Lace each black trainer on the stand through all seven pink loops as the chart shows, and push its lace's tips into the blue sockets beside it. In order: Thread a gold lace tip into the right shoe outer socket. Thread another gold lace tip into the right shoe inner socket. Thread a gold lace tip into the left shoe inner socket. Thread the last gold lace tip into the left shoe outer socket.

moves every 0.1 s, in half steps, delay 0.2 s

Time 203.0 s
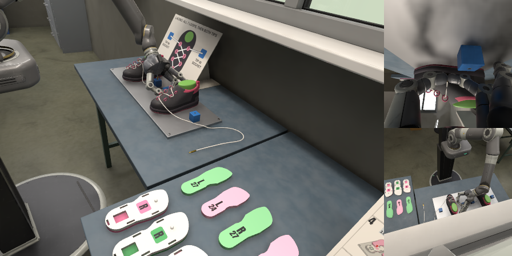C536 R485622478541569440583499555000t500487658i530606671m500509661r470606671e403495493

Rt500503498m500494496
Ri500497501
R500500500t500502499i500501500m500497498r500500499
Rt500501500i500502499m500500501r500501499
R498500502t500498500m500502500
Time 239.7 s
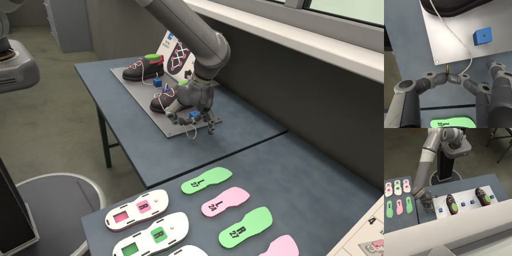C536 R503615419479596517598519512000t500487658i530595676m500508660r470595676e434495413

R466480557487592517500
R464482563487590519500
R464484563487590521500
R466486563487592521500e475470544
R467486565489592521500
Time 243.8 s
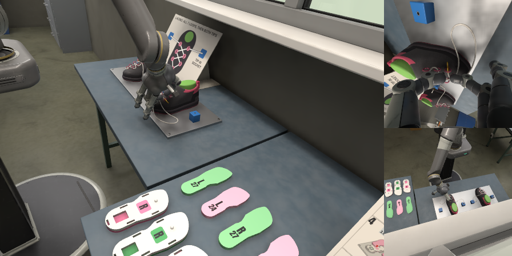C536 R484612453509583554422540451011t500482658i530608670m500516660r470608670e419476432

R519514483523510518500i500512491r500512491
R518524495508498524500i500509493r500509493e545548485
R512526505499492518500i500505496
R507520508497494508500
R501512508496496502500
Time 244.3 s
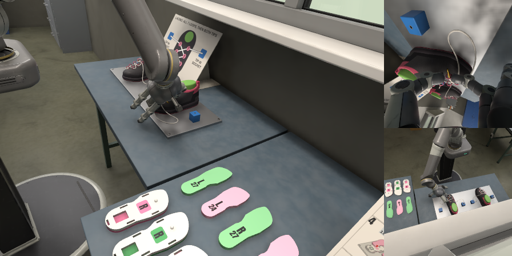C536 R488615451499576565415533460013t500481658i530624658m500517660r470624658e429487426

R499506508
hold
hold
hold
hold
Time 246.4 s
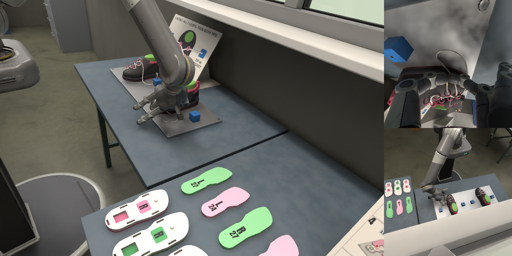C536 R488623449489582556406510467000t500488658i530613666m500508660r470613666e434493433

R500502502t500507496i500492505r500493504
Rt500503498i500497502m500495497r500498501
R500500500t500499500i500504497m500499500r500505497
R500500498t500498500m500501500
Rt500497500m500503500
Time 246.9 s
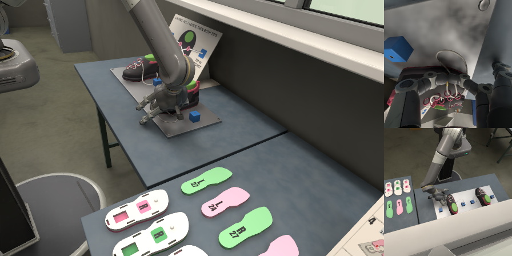C536 R488623449489582556406510466000t500488658i530607670m500508660r470609669e434493433

R500496500t500493500i500506496m500508500r500505496
R498490502500502502500t500495500i500508494m500508500r500508493
R496486506t500496500i500510493r500510492
R495484510i500509493r500509493
R495488512498500500500
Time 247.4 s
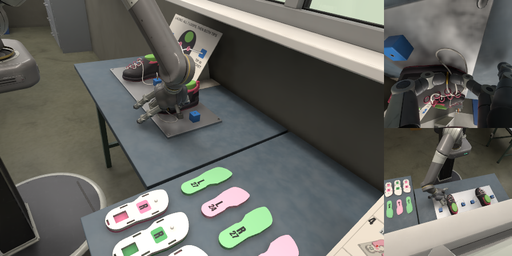C536 R488621449489582556406509467011t500482658i530618662m500516660r470618662e433492434

R497494510i500502498r500503498
Ri500503497
Rm500501501
R498502504i500505496r500501499
Rm500501502r500502498
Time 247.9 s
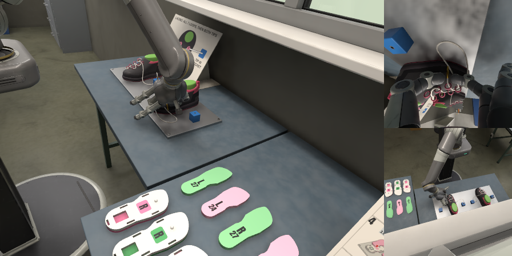C536 R487620451489583555406509467012t500481658i530621660m500516659r470623659e432490435

Ri500503497
Rt500505500m500496501
R498502506
R499502508m500496501
Rt500504500m500496501
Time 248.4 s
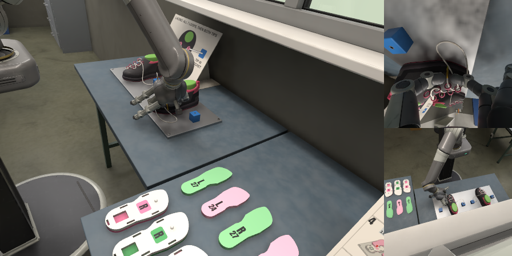C536 R487620451489583555406509467006t500484658i530625657m500514659r470622659e431490435

Rm500496501
Rt500503500m500496501
Rt500504500m500496501
Rt500500499i500499501m500499500r500502498
R498500506t500503498i500495505m500494497r500499500
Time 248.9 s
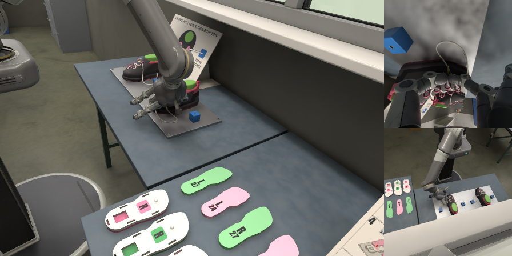C536 R487620451489583555406509467000t500487658i530625657m500509660r470622659e431490435

R500500504t500506496i500493506m500490494r500495504
R504498496498498498500t500507496i500493506m500489494r500493506
R505498484490494497500i500492506r500494505
R506502473479490493500i500492506m500491496r500495504
R508510467467486488500t500504498i500492506m500495498r500495503
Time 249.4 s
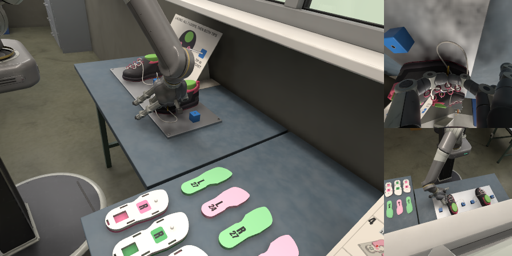C536 R488619449488585552407509465000t500487658i530617663m500508659r470614666e431490436

R508514465459480485500i500492505
R507516463455476485500t500505497i500492505m500494497r500498501
R508512467461470485500i500493504m500493496r500495503
R504504476471458482500t500506496i500493504m500492495r500493504
R499494486480442477500t500507496i500494503m500491495
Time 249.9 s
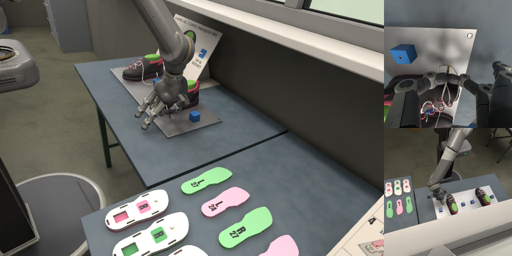C536 R490623439493598518418505444000t500487658i530605671m500508659r470607670e426487449

R494482498492428474500t500507495i500495503m500490494r500496502
R490476505498418472500i500496502r500496502
R490472507500414472500t500508495i500496501m500489494
R491472511498416472500i500498501r500497501e462458439
R493472511494416470500i500498501r500497501e461462437
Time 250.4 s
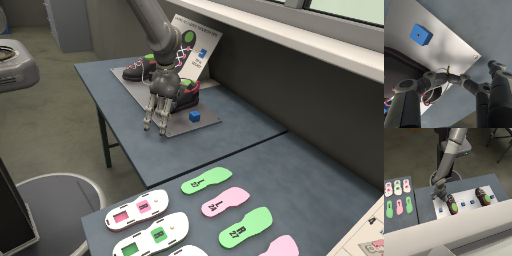C536 R489618438510599512477514404000t500487658i530597675m500508659r470600674e417476442

R491472509490416469500
R491472509488416469500r500497501
R491474513484418469500
R493478517480418471500
R493482521474418474500
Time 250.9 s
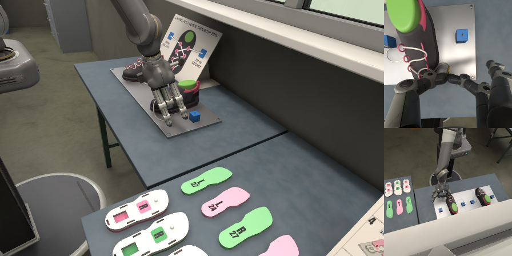C536 R487611441528595516557497418000t500487659i530596676m500508659r470595676e407467426

R494486525470418476500
R494488528466418476500
R494488528462420477500
R496490532461422481500
R501492538461422481500
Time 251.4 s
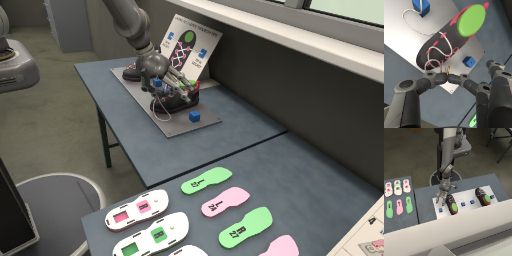C536 R486606448538591514592463490000t500487659i530596676m500508659r470595676e401464425

R507496540465430482500
R511504539471448488500
R510508531479468493500
R503508518490484497500
R500506506
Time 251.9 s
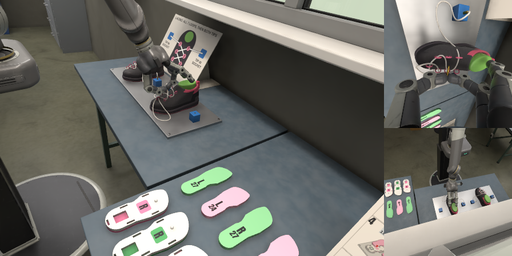C536 R488606458543590510574458553000t500487659i530596676m500508659r470595676e401464437

R500502500500500498500t500506496i500499500m500493497r500499500
Rt500504497m500496498
R498500500500500500500i500501499r500501500
Rr500503499
Ri500502499
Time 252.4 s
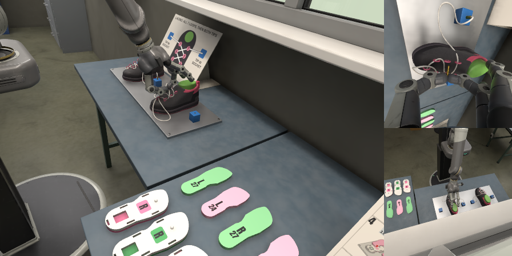C536 R487607459544589510572458556000t500487658i530595676m500509659r470594676e401465438

hold
R500502500498500500500
R496506504494498500500
R493508511492496499500
R491510515498496498500m500495498
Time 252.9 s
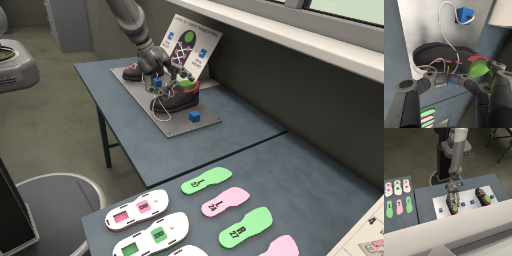C536 R487608459544589509572459557000t500487658i530596675m500509659r470596675e401465441

R493510517506498502500r500501500
R497508512510500503500
R497506510514500505500
R497502508512500503500
Rm500494497r500499500
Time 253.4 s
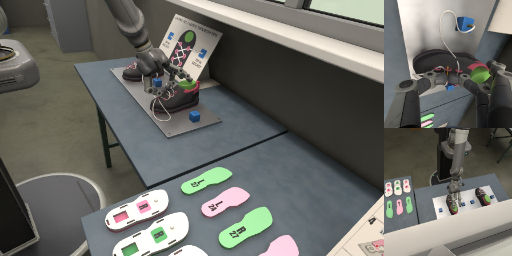C536 R485610464542590514571458556000t500487658i530596675m500509660r470598675e404466437

Rm500495497
hold
Rt500503498r500501500
Rt500501499m500498499
R500498500t500499500m500501500r500499500
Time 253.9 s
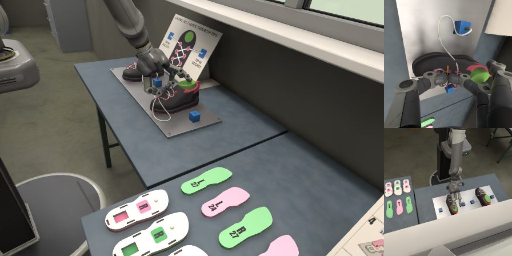C536 R485610464542589516572456555000t500487658i530596675m500509660r470597675e405466434

Rt500498500m500502500r500499500
R498498500t500495500i500505497m500506500r500505498
R496494502494500500500t500494500i500515491m500507500r500515492
R494490506490498499500i500517490r500517490
R493494509488500497500i500515490r500519487
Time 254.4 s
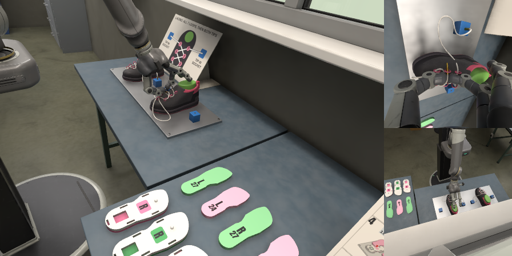C536 R485609464542590515572458555007t500483658i530601673m500513660r470602673e403465436

R494500504490506497500i500511492r500514489
R498498506490506495500i500509493r500510492
R496498506490506495500i500506496m500501500
R494500506490506495500i500504497r500503497
R496498506490506495500i500503498
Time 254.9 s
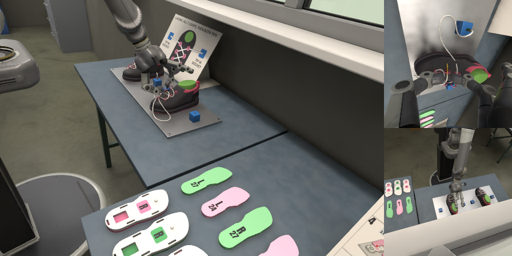C536 R484608465545589505572460557012t500481658i530620660m500516660r470623658e397465452

R496500506490506495500i500503498r500501499
R496502504490506495500i500503498
R498500506489506493500
R499506508487508493500
R497514510483510491500
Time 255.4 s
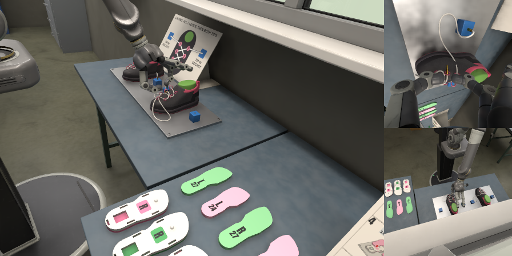C536 R483608467550587495573461556013t500480658i530625657m500517660r470625657e390468470

R499518510481512491500
R501516512481512491500
R505518508483510491500
R506522502487508493500
R506518498492504495500
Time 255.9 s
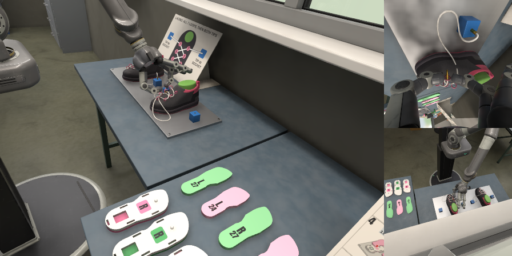C536 R483612469554581477576464554013t500480658i530625657m500517660r470625657e380483495

R506510496
R504504496
hold
hold
Rt500502500m500498500
R504504498t500505500m500495500
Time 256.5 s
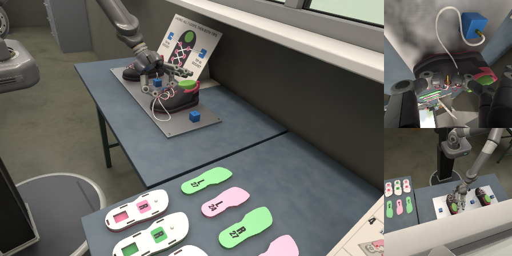C536 R484615468556578473576464554013t500481658i530625657m500517660r470625657e379489501

hold
Rm500495500
Rt500503501m500495500
R502502498500498500500t500503501
R498504502498494494500t500503501m500496501
R495506508493488492500t500503501m500495501
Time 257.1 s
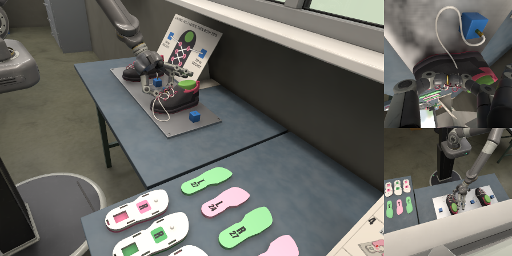C536 R484615468556578473576464554000t500486657i530625657m500510660r470625657e379489501

R489514515488482507500t500499501m500499500
R487520517488480523500t500501499i500499501m500496497r500498502
R489520513492484531500t500504496i500495504m500493494r500493506e556458444
R493516509496490528500t500508495i500491508m500488493r500493506e562458437
R496506506497496516500r500492506e539474459
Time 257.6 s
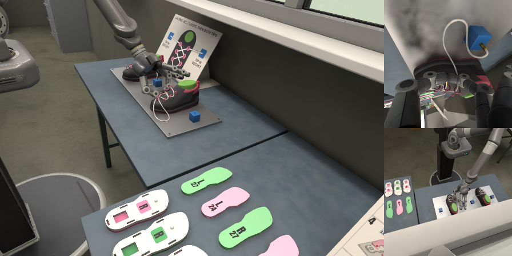C536 R482619471553581474570475567000t500488658i530624657m500507660r470624658e382487498

Ri500492506r500492506
Rt500507496i500492506r500492506
Ri500492506r500492505
Ri500492505r500492505
Rt500504498i500498501m500494497r500498501
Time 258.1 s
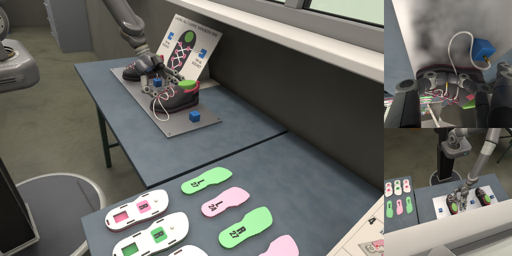C536 R481620473546585474570484569000t500488658i530612667m500507660r470612667e387484493

Rt500500499i500504497m500499500r500505497
R498498500t500498500m500502500
R498498502t500497500m500503500
R500496500500500502500t500496500m500505500
R504492496496502506500t500493500i500505496m500509500r500505496
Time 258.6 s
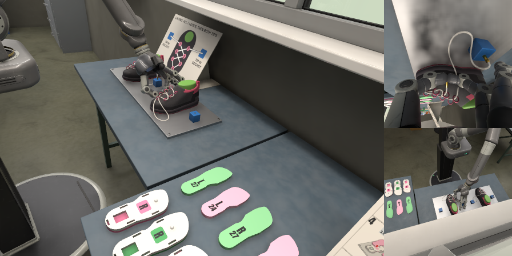C536 R480620473546585474570484569000t500487658i530612668m500507660r470612667e387484493

R509488489495504508500t500495500i500508493r500508494
R515486487495506510500t500497500i500509492r500509493
R513488487495504510500i500508494r500508494
R509494489496502506500i500506496r500505496
R504500496
